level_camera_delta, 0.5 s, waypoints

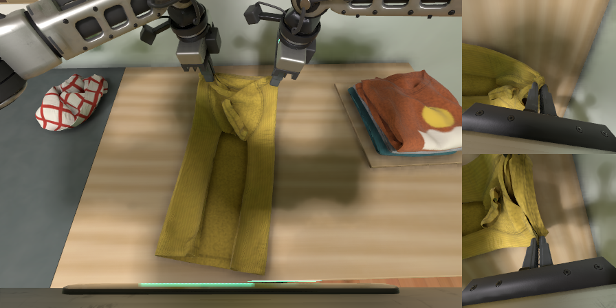R 104 351 427, -10 97 22, 14 -21 97, 4. L -51 351 443, 17 97 19, 13 -21 97, 5. Base. Head 0 58. Camera 1255, 0 85 53, 100 0 0

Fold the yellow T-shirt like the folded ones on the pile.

R491450440522500497499 L492450441522500497499 B500500500 E500497
